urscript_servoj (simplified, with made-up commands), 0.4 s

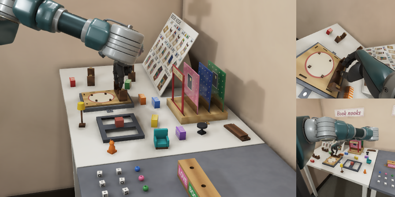R joints 61 59 -85 106 89 -35 -28, 494 -103 877, 3 9 -100, 42 90 10, 16, tips 15 31 124, 23 63 125, 6 62 125, -10 41 65, -21 39 59. Torso joints 746. Base. Camera -440 -1279 1462, 62 67 -40, 74 -68 1
servoj([1.0571, 1.0256, -1.4797, 1.8428, 1.5573, -0.6067, -0.4919])
rq_move(212)
set_thumb([0.015, 0.031, 0.124])
set_index([0.023, 0.063, 0.125])
set_middle([0.006, 0.062, 0.125])
set_ring([-0.010, 0.041, 0.065])
set_little([-0.021, 0.039, 0.059])
set_torso([0.746])
set_base([0.000, 0.000, 0.0000])

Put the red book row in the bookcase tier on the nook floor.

servoj([1.0496, 0.9838, -1.4634, 2.0331, 0.9779, -0.6886, 0.2827])
rq_move(210)
set_ring([-0.010, 0.040, 0.066])
set_little([-0.021, 0.039, 0.060])
